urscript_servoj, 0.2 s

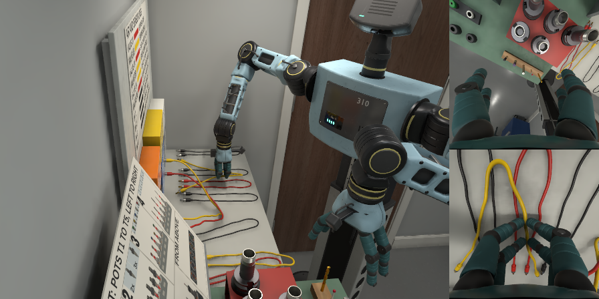R joints 51 100 -107 117 63 -38 -36, 219 -448 850, 1 0 -100, 41 91 0, 2, tips 19 -7 132, 19 11 132, -19 13 129, -19 -4 131. L joints 81 56 -63 102 -91 110 -46, 471 270 1175, 0 0 -100, 0 -100 0, 112, tips 19 66 131, 19 -66 131, -19 -66 131, -19 66 131. Torso joints 821. Base. Camera 952 484 1646, -54 -68 -49, -80 60 5
servoj([0.8860, 1.7538, -1.8723, 2.0505, 1.0941, -0.6624, -0.6320]) # right
rq_move(251) # right
set_thumb([0.019, -0.007, 0.132]) # right
set_index([0.019, 0.011, 0.132]) # right
set_middle([-0.019, 0.013, 0.129]) # right
set_ring([-0.019, -0.004, 0.131]) # right
servoj([1.4080, 0.9780, -1.0997, 1.7732, -1.5942, 1.9172, -0.8008]) # left
rq_move(0) # left
set_thumb([0.019, 0.066, 0.131]) # left
set_index([0.019, -0.066, 0.131]) # left
set_middle([-0.019, -0.066, 0.131]) # left
set_ring([-0.019, 0.066, 0.131]) # left
set_torso([0.821])
set_base([0.000, 0.000, 0.0000])

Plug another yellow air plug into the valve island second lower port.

servoj([0.9377, 1.9055, -1.9716, 2.1946, 1.0029, -0.6592, -0.6092]) # right
rq_move(255) # right
set_thumb([0.019, 0.010, 0.123]) # right
set_index([0.019, -0.012, 0.120]) # right
set_middle([-0.019, -0.003, 0.123]) # right
set_ring([-0.019, 0.015, 0.120]) # right
servoj([1.4020, 0.9798, -1.1023, 1.7752, -1.5984, 1.9099, -0.8018]) # left
set_torso([0.824])
